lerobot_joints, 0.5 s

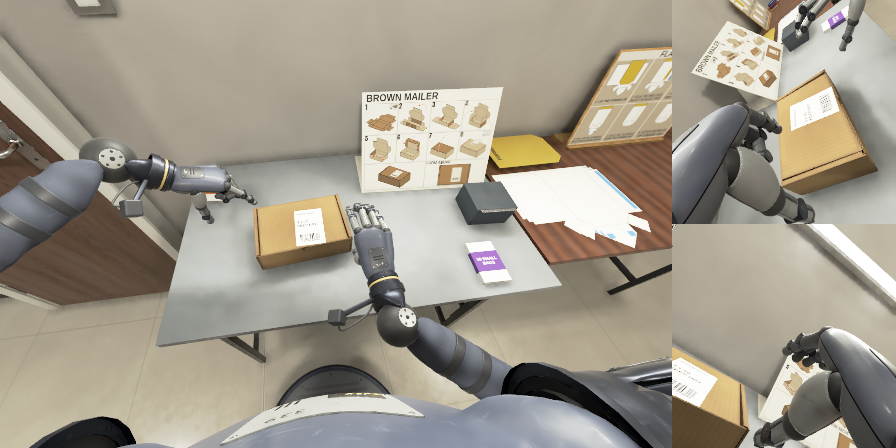R joints -7 30 -47 130 114 50 -104, 442 -83 151, 80 11 -59, 59 5 81, 90, tips 15 -6 124, 21 99 126, 4 99 125, -12 100 121, -28 99 105. L joints 58 59 -61 102 106 -57 -44, 512 192 181, 5 -16 -99, -28 95 -17, 62, tips 15 6 124, 15 -99 125, 6 -43 75, -10 -40 66, -22 -40 60. Torso joints 727. Base. Head -6 54. Camera 123 -8 628, 59 -6 -81, -11 -99 0
{"right_j1.pos": -6.5, "right_j2.pos": 30.0, "right_j3.pos": -47.4, "right_j4.pos": 129.8, "right_j5.pos": 114.1, "right_j6.pos": 49.9, "right_j7.pos": -103.6, "right_grip.pos": 94, "right_thumb_x.pos": 14.6, "right_thumb_y.pos": -5.7, "right_thumb_z.pos": 124.4, "right_index_x.pos": 21.0, "right_index_y.pos": 99.4, "right_index_z.pos": 125.7, "right_middle_x.pos": 3.9, "right_middle_y.pos": 99.2, "right_middle_z.pos": 125.4, "right_ring_x.pos": -12.1, "right_ring_y.pos": 99.8, "right_ring_z.pos": 121.4, "right_little_x.pos": -27.6, "right_little_y.pos": 99.3, "right_little_z.pos": 105.0, "left_j1.pos": 58.1, "left_j2.pos": 59.3, "left_j3.pos": -60.8, "left_j4.pos": 101.5, "left_j5.pos": 105.6, "left_j6.pos": -57.4, "left_j7.pos": -44.3, "left_grip.pos": 65, "left_thumb_x.pos": 15.1, "left_thumb_y.pos": 6.0, "left_thumb_z.pos": 124.4, "left_index_x.pos": 15.0, "left_index_y.pos": -99.4, "left_index_z.pos": 125.3, "left_middle_x.pos": 5.8, "left_middle_y.pos": -43.2, "left_middle_z.pos": 74.5, "left_ring_x.pos": -10.0, "left_ring_y.pos": -39.8, "left_ring_z.pos": 66.3, "left_little_x.pos": -21.6, "left_little_y.pos": -39.5, "left_little_z.pos": 59.5, "t1.pos": 726.6, "forward.pos": 0.0, "left.pos": 0.0, "turn_left.pos": 0.0, "pan.pos": -6.1, "tilt.pos": 53.9}

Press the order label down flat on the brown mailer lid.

{"done": true}
